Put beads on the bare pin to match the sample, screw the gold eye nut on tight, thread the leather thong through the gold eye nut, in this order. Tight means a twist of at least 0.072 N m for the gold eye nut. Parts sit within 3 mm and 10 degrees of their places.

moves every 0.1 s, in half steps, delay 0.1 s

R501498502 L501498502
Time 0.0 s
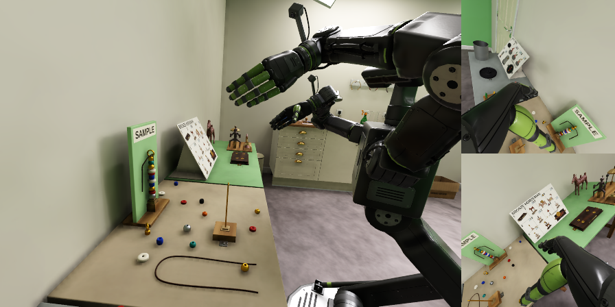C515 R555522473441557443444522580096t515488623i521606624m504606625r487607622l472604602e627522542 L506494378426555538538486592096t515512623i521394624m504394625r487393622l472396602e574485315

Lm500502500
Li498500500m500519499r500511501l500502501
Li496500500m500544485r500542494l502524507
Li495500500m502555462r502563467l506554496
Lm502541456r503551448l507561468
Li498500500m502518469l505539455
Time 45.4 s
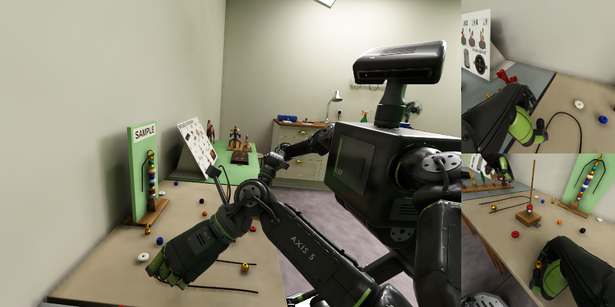C515 R530603421514591460406500467006t518531606i518561607m507544572r490540564l479539558e575567519 L476583336465587536571500570018t517476607i517429608m506456575r490460566l479461559e565567289

R491454491500502500500t500501500i501497500m500500497r500500497l501501498
R481436481501504502500m500500497l500500498
R471424468501506502500m500500497r500501498l500501498
R463418461500508500500i500496498
R457416458500510500500e412484443
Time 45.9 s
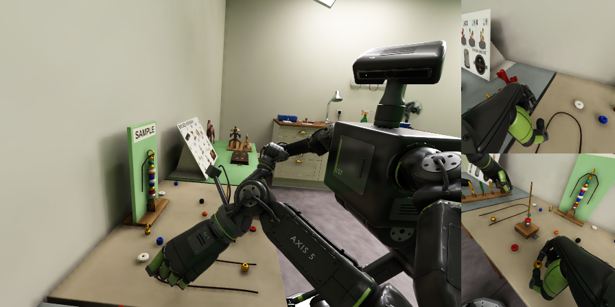C515 R526590417512591460405500470007t518531607i519562609m507544567r490540560l479540555e566567514 L476583336465587536571500570018t517476607i517429608m506456575r490460566l479461559e565567289

R456414456500510500500r499502499
R458414457500508500500
R458414457500508500500
R456422456501510502500
R455434454501510502500
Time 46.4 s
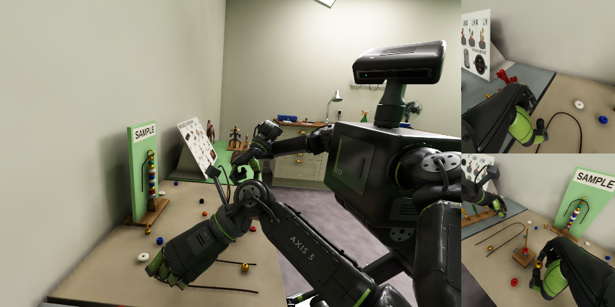C515 R514568405510591459402500478006t518531607i518561608m507544566r490542559l479540554e544560497 L476583336465587536571500570018t517476607i517429608m506456575r490460566l479461559e565567289

R452456453500510500500
R454478457498508501500
R466492466
R479500477498504501500t500501499i501495498
R491500491i501496498
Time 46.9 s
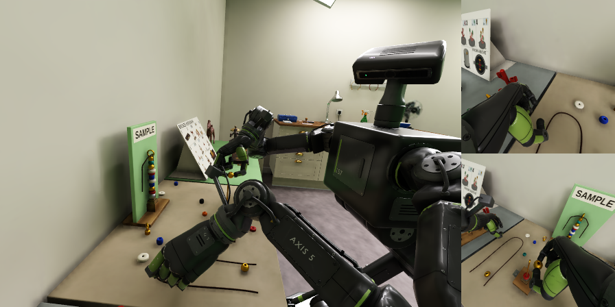C515 R502559393506591458401500485006t518531607i518561608m507544566r490542559l479540554e533554482 L476584336465587536571500570018t517476607i517429608m506456575r490460566l479461559e565567289

hold
R501498502501500502500t499501499m500500501
R501498502
hold
hold
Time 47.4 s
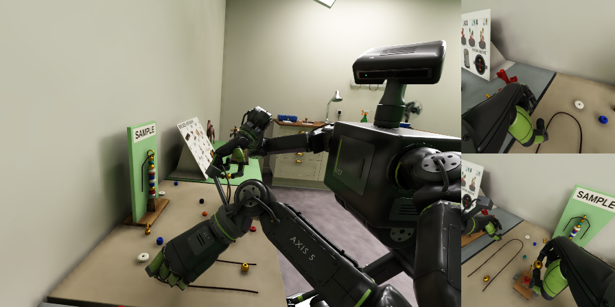C515 R500559391505591458401500487007t518531606i518561608m507544567r490542559l479540554e533553480 L476583336465587536571500570018t517476607i517429608m506456575r490460566l479461559e565567288

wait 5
R502496504
hold
hold
hold
R504498495
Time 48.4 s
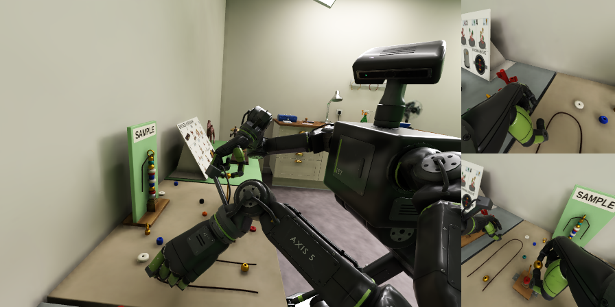C515 R500559392505591458401500487007t518531606i518561608m507544567r490542559l479540554e533553481 L476583336465587536571500570018t517476607i517429608m506456575r490460566l479461559e565567288

R506498490
R504500486
R503504485
R503512489
R503518496
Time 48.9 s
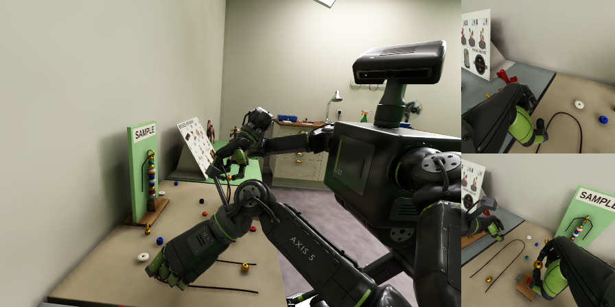C515 R501559388505591458401500486007t518531606i518561608m507544567r490542559l479540554e532554478 L476583336465587536571500570018t517476607i517429608m506456575r490460566l479461559e565567289

R503524501
R502526504
R502522504
R501512502
R503506501
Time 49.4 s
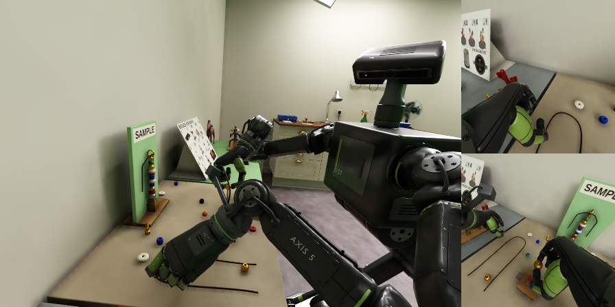C515 R501566388505591458401500487007t518531606i518561608m507544567r490542559l479540554e533557479 L476583336465587536571500570018t517476607i517429608m506456575r490460566l479461559e565567289

R503500501
hold
hold
R501510502
R501526502
R501552502
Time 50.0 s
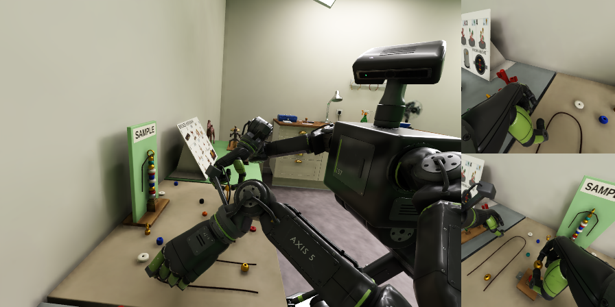C515 R501567388505591458401500487007t518531606i518561608m507544567r490542559l479540554e534559479 L476583336465587536571500570018t517476607i517429608m506456575r490460566l479461559e565567288

R501570502e522536515
R501576502e523536517
R501570502t500501499i500497499
R501550502i500499500
R501528502t500499500i500501500
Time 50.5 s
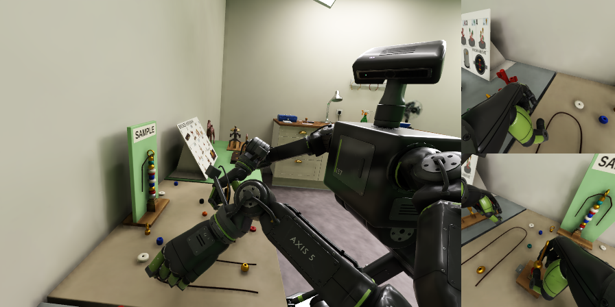C515 R501585388505591459401500486007t518531606i518561608m507544567r490542559l479540554e539567482 L476584336465587536571500570018t517476607i517429608m506456575r490460566l479461559e565567289

Rt500496500i500503499
R501502502t500494500i500505499
Rt499491501i499509499m500500503r500499503l500500502
R503498501499500498500t499496500i499507500m500500505r500499505l500499504
Ri499503500m500500506
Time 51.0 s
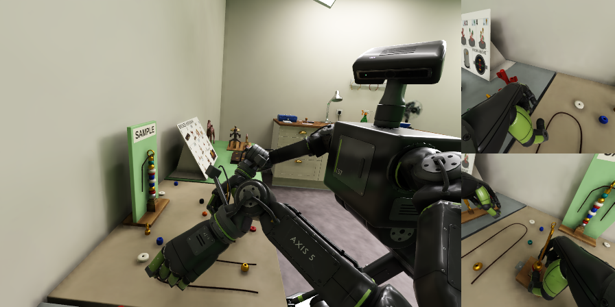C515 R501589388505591459401499486016t517524607i518567608m507544568r490541560l479540554e540569482 L476583336465587536571500570018t517476607i517429608m506456575r490460566l479461559e565567289

Rr500499503l501499503
R502498504r500500502l500500502
R500494513m500500501r500500502
R497490524l500500501
R493486542498504501500
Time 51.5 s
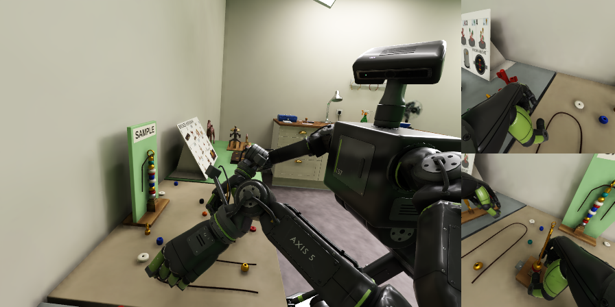C515 R501589389506591458401500486019t517523606i517570608m507544574r490540565l478539559e540569483 L476583336465587536571500570018t517476607i517429608m506456575r490460566l479461559e565567289

R489484559498508501500
R479488566500518500500
R471494568500526500500
R466502566497532499500
R461504567498536501500e517496527
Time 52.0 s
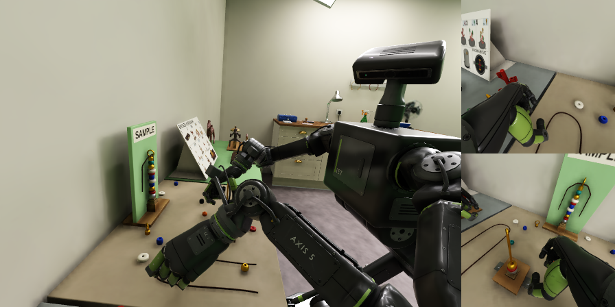C515 R496586403501590457400500499019t517523606i517570608m507543574r490540566l478539560e545568493 L476583336465587536571500570018t517476607i517429608m506456575r490460566l479461559e565567289

R461506567498538501500e514496522
R462504564498538501500e512498518
R461506567498536501500
R460504565498538501500
R462506564498538501500
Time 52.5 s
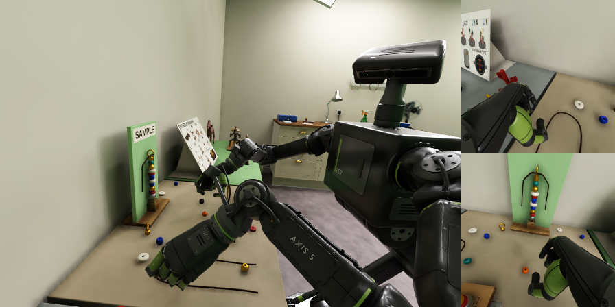C515 R484588421486590458405500532019t517523606i517570608m507543574r490540566l478539560e549567499 L476583336465587536571500570018t517476607i517429608m506456575r490460566l479461559e565567289

R462506564498536501500
R460504565498536501500
R460504565498538501500
R461504562498538501500
R461506562499538503500e494496497
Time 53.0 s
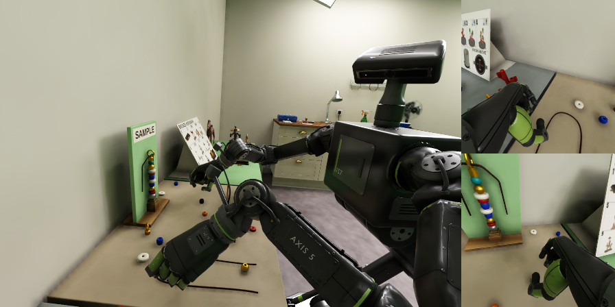C515 R472590438471589464422500562019t517523606i517570608m507543574r490540566l478539560e550568499 L476583336465587536571500570018t517476607i517429608m506456575r490460566l479461559e565567289

R461506562499536503500
R462504564499538503500
R461504562498538501500
R459504563499538503500
R461504562499536503500
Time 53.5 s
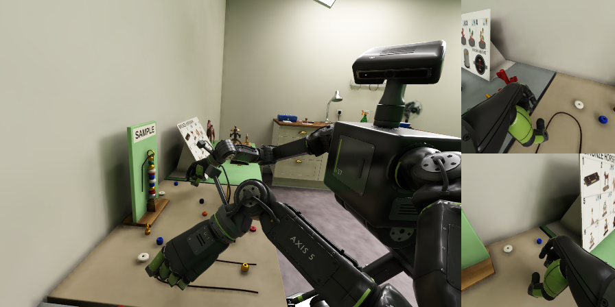C515 R461592456459588475448500585019t517523606i517570608m507543574r490540566l478539560e548568497 L476583336465587536571500570018t517476607i517429608m506456575r490460566l479461559e565567289

R462506559499536503500
R461512553501536502500
R461516546501532502500
R470514532501524502500
R480510518501516502500
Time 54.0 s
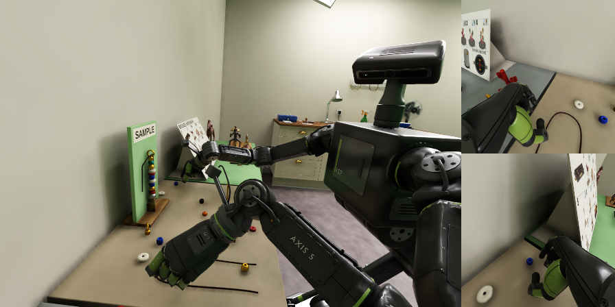C515 R449595471452587489478500597019t517523606i517570608m507543574r490540566l478539560e543567490 L476583336465587536571500570018t517476607i517429608m506456575r490460566l479461559e565567289

R492504507500508500500
hold
R503498501
Re499494503
hold
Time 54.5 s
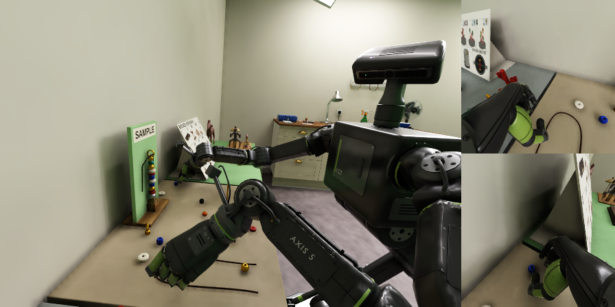C515 R446597474451587493485500599019t517523606i517570608m507543574r490540566l478539560e541566487 L476583336465587536571500570018t517476607i517429608m506456575r490460566l479461559e565567288

hold
hold
R498504501
R495510498t501505500i501495500
R491520496
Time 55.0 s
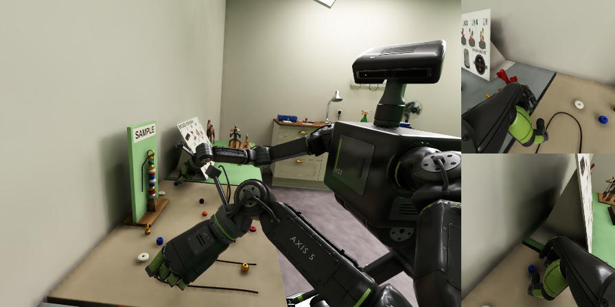C515 R446598474451587493485500599019t517523606i517570608m507543574r490540566l478539560e541566487 L476583336465587536571500570018t517476607i517429608m506456575r490460566l479461559e565567288

R488526495i501495500
R489522497t500502500i500495500
R493514499i500495500
R497506499499500503500t500502500i500495500
Rt500503500i501495500
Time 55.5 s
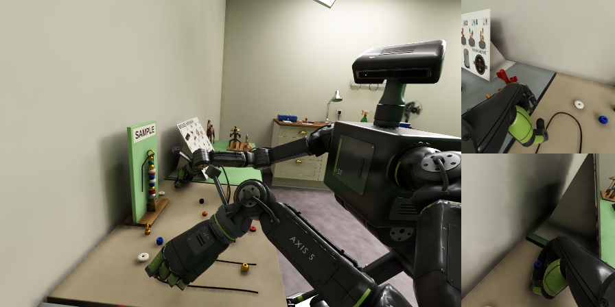C515 R443603473451587493485500599009t517528606i518562608m507543574r490540566l478539560e540567484 L476583336465587536571500570018t517476607i517429608m506456575r490460566l479461559e565567288

Rt500504500i500495500
Rt500500499i500499499
Rt500502498i500497498m500500499r500500499l501500499
Rt501505497i501495497m500500497r500500497l501500497
R502496499t500503499i500498499
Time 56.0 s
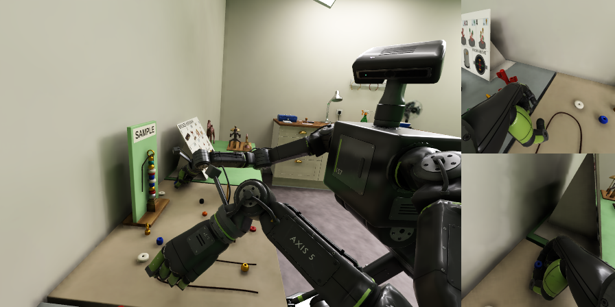C515 R443603473450587493485500599006t517530606i518559607m507544573r490540565l479539559e540567484 L476583336465587536571500570018t517476607i517429608m506456575r490460566l479461559e565567288

R504486498t500501500m500500497r500500497
R504476495500498500500m500500497r500500497l500500498
R515462485500490500500m500500497l500500498
R526452468500482500500t500500499m500500497r500501498l500501498
R538452452500472500500
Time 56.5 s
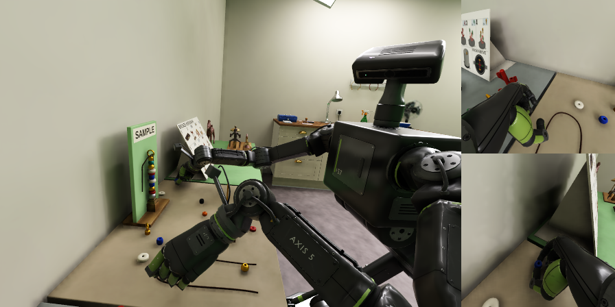C515 R445598470451587490480500598006t518531606i518560608m507544568r490540561l479539555e540567485 L476583336465587536571500570018t517476607i517429608m506456575r490460566l479461559e565567288

R545456441500464500500t500501499i501497498r500501498l500501499e516496534
R550460437500462500500i501496498m500501498r500501498l500501498e515494533
R549460435500462500500t500502499r500501498
R548460433500460500500t500503499i501495498m500501497r500501498l500501498
R548460433500460500500r500501498
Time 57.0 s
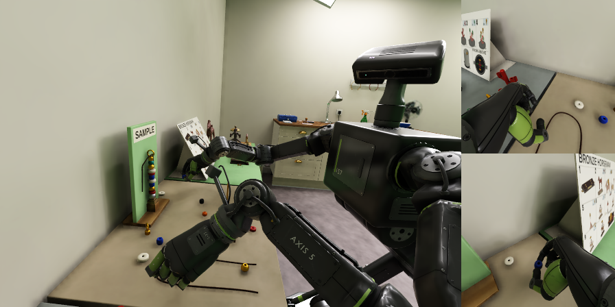C515 R457587453457587475450500587006t518531606i518560607m507545565r490542558l478541553e544566493 L476583336465587536571500570018t517476607i517429608m506456575r490460566l479461559e565567288

R548460433500462500500m500500498l500501499
R548458433500462500500t500501499i500496498r500501498l500500499
R548458433500460500500r500500499e497484506
R548460433500460500500t500500499i500497498e494482506
R548460433500460500500m500500502r500499502l501499501
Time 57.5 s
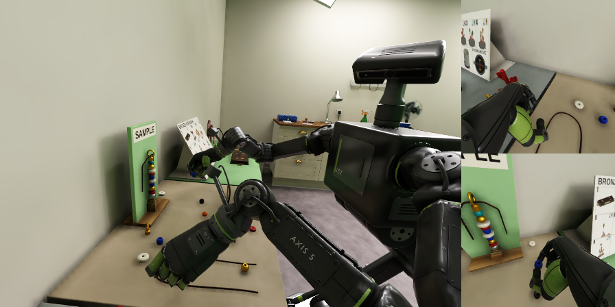C515 R470576434468587462422499563005t518532606i518560608m507545563r490543556l478542551e545564496 L476583336465587536571500570018t517476607i517429608m506456575r490460566l479461559e565567288

R548460433500462500500t500499500l501499502
R548458433500462500500m500500503
R548458433499460498500r500500501
R548458433499460498500t500502499i500497499l500500501
R548458433500462500500
